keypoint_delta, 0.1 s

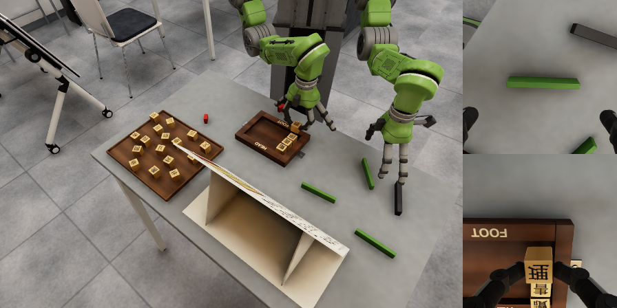R 174 708 708, 0 100 1, 78 1 -62, 126, tips 18 -98 132, 18 104 128, -18 18 147, -18 -20 148. L 375 687 544, 0 100 0, -2 0 -100, 126, tips 18 99 131, 18 -104 128, -18 -67 147, -18 67 147. Base. Camera 782, -5 77 64, 100 6 0

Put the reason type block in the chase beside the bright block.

R505501501505500504499499497t500500500i500500500m500494498r500508498 L500500500499500500499500500t500500500i500500500m500500500r500500500 B500500500
